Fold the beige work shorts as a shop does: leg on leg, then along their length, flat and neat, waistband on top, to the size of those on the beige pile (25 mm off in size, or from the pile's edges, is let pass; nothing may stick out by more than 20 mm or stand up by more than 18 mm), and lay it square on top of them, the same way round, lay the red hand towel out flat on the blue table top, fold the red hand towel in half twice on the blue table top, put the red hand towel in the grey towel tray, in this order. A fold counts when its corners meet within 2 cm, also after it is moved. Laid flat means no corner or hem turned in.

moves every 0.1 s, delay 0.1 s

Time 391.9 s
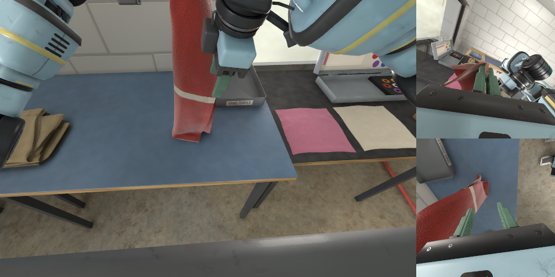C551 R503550332481594529506531405051e583529308 L487512360600500505505476403005e404551297 E496552

R512482492503490503500 L501495498503500500500
R513487494503490503500 L501494498503500500500
R513493496502490503500e519502493 L502494498503500500500
R513497497502490503500e521504492 L502493498504500500500
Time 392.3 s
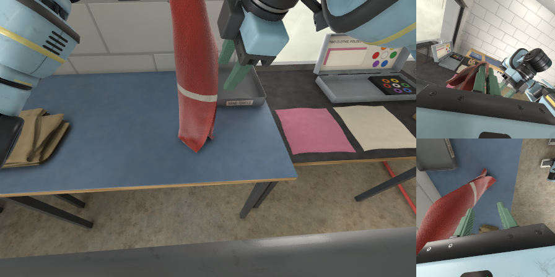C551 R508543329473592530518536408051e590529306 L487510359600499505505479402005e404551297 E496552

R514500498503491503500 L502492497505500499500
R515501499504491503500 L501492497504499499500
R515500500504491504500 L502492497504499500500
R516500500503490504500 L502491497505500500500
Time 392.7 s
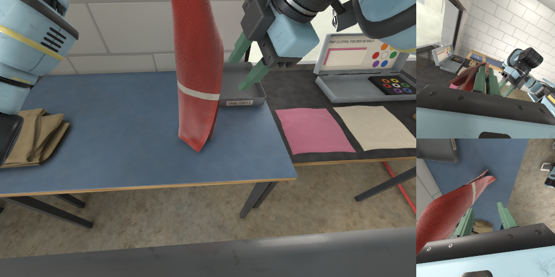C551 R514543328464588530530541414051e602533301 L488507358600498506505485401005e404549297 E496552

R517500500503490504500 L502491497505500499500
R518500500504491504500 L502491497505500499500
R517500500504491504500 L501491497505499500500
R517500500503491504500 L502491497504499500500
